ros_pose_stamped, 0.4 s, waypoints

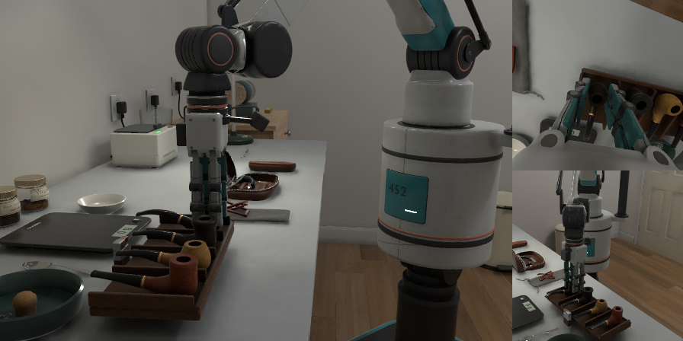R 739 69 78, 0 0 -100, 66 75 0, 36. Camera 1130 733 315, -58 -79 -22, -81 59 0
pose: {position: {x: 0.7387, y: 0.0692, z: 0.0783}, orientation: {x: -0.351, y: -0.936, z: -0.002, w: 0.001}}
gripper: {position: 0.0363}

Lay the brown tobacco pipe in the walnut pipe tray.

pose: {position: {x: 0.7395, y: 0.0692, z: 0.0780}, orientation: {x: -0.351, y: -0.936, z: -0.001, w: 0.001}}
gripper: {position: 0.0555}
